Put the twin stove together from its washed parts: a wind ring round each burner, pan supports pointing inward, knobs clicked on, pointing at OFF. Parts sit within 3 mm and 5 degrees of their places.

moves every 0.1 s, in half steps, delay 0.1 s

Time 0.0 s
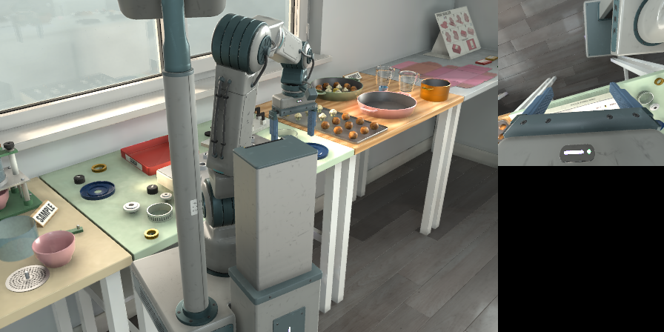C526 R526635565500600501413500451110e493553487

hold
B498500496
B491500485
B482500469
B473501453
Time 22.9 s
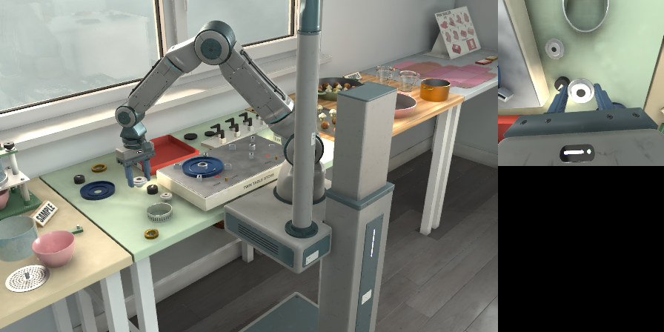C526 R409683598499600500427500432049e474572580

R596446543
R600458546
R604472549
R604482549
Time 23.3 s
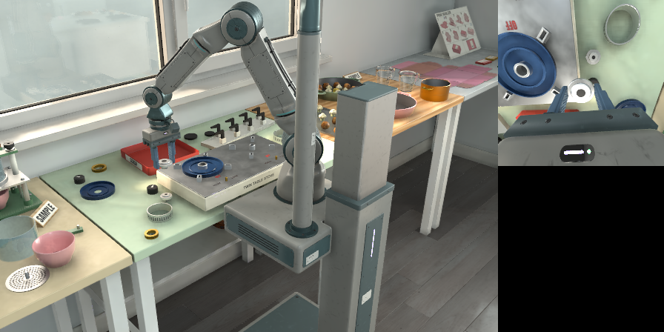C526 R429673608499600500427499432049e492561583

R604494549
R600502546500500500500
R582508537
R556510525
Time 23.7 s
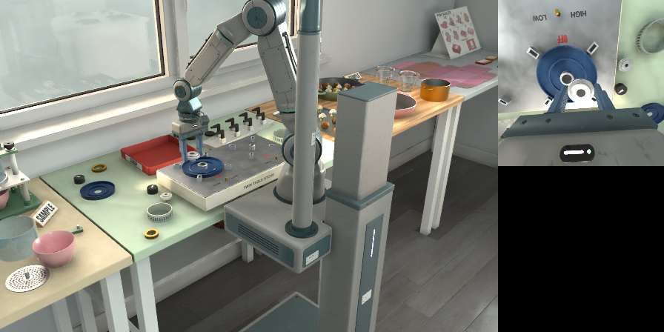C526 R452673618499600500427499432049e509554587

R528506513
R509502504
hold
hold
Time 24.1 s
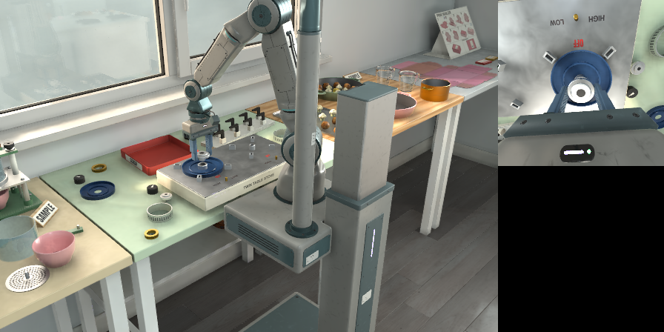C526 R456674620499600500427499432049e510554587

R500512500
R501524498500500497500
R500526497
R498518499
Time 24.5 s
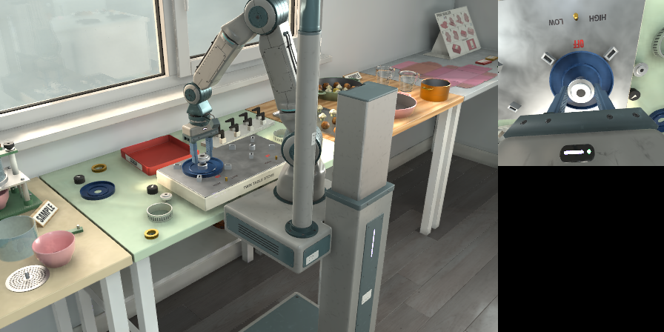C526 R456677620500600500427500432049e508555588

R500516500
R500518500
R500514500
hold
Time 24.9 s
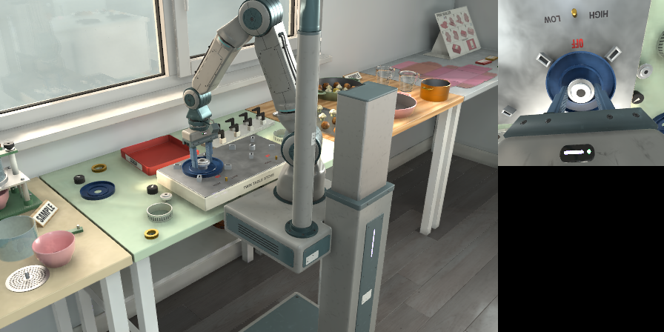C526 R455681619500600500427500432049e504556588

hold
R500502500500500500512
hold
hold
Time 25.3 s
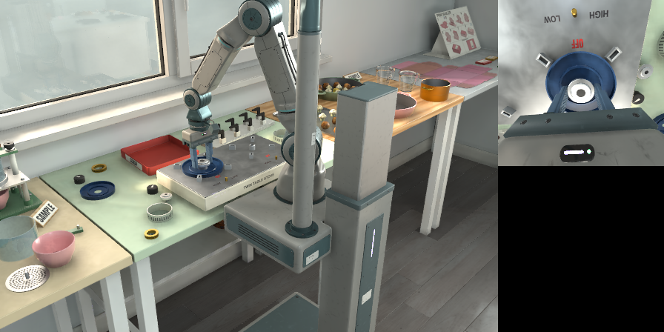C526 R455681619500600500427500432061e504556589

hold
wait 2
R497478500
R489456504502498501500
R455454516503494502500
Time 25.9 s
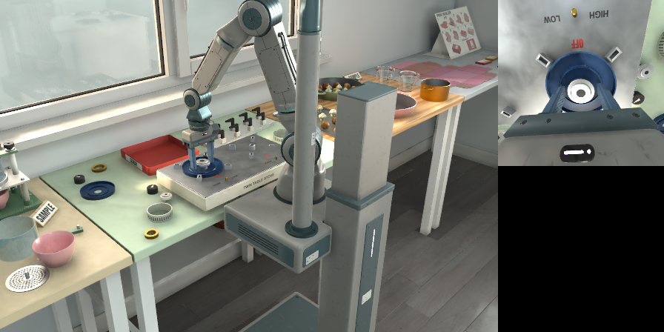C526 R455680619500600500427500432061e505556588

R417468527505492504507
R391488535505490506500e435524503
R387500537507488508500
R387508537507488508500
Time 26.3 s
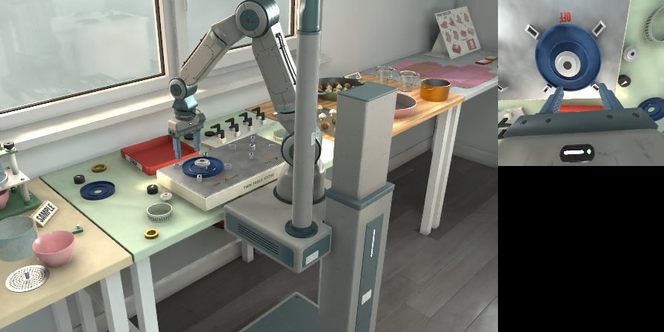C526 R438673625497600503431500427068e496559589

R385514538507488508500
R385516538507488510500
R387516537507488510500
R387518537506488509500
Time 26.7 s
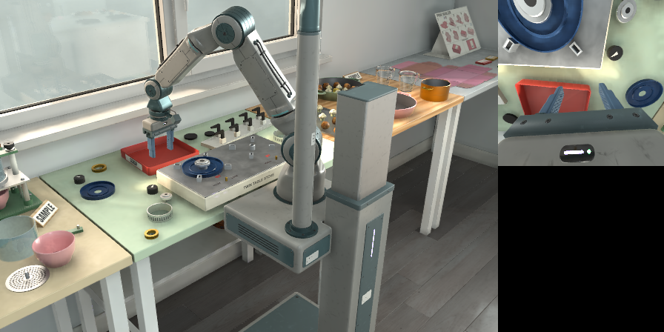C526 R417675632492599507437500422068e484566592

R385520538506488509500
R387522537506488509500
R388524538507488510500
R388528535507488510500
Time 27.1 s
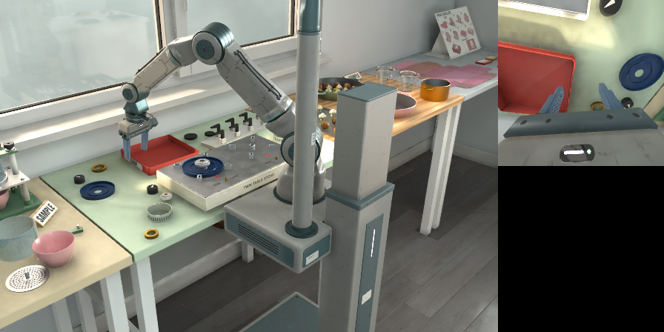C526 R394678639485598510444500417068e470578597

R389534536504490511500
R392540536504490511500
R399542534504490511500
R419536527504492508500
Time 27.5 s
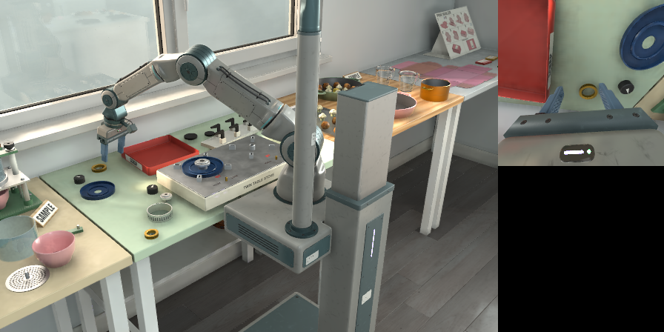C526 R371685647478597512451500413068e457595604

R444528518504494505500
R470514510502496504500
hold
hold
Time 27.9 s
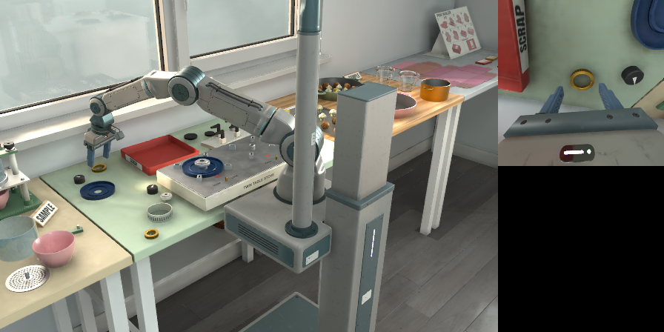C526 R358691651475596513455500411068e450610608

hold
R500512497
R501522496
R501528496
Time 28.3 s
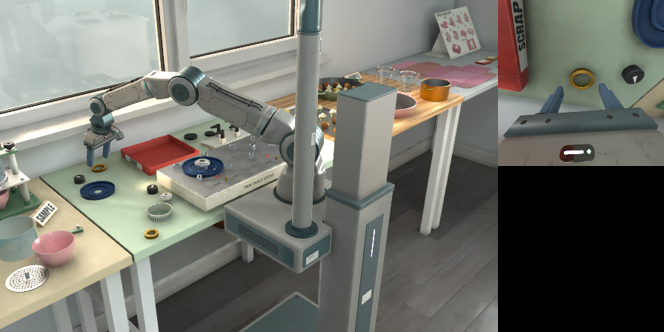C526 R358691651474596513455500411068e450610608

R500524497
R501518498
R501510498
R500504500
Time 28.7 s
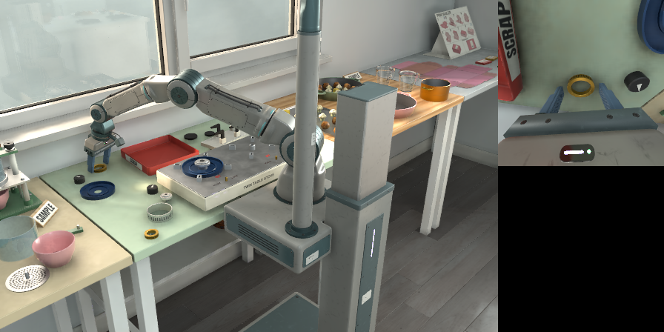C526 R358696650474596513455500411068e449612608

hold
R502500501500500500471
R502500501
hold
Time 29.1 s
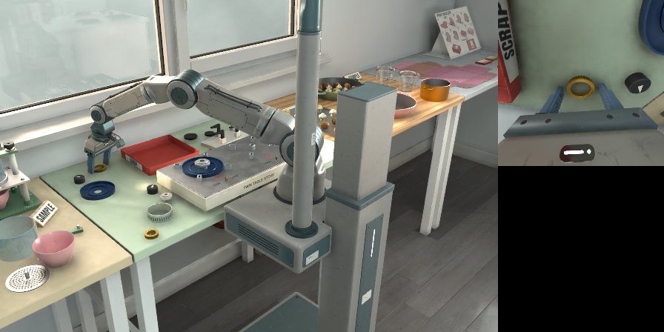C526 R358697650474596513455500411068e449612608

hold
hold
hold
hold
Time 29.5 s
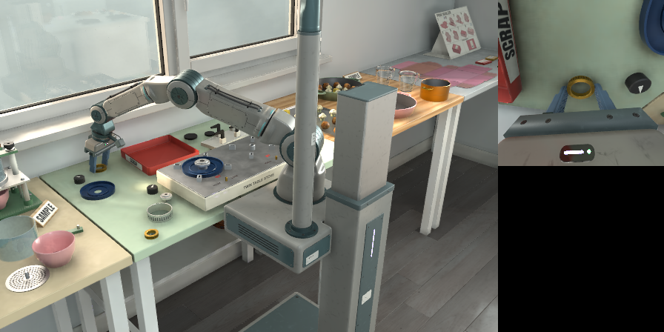C526 R358697650474596513455500411052e449612608

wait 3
R507478498500498500500
R518458493500496500500
R549446485500488500500
R582452475500478500500
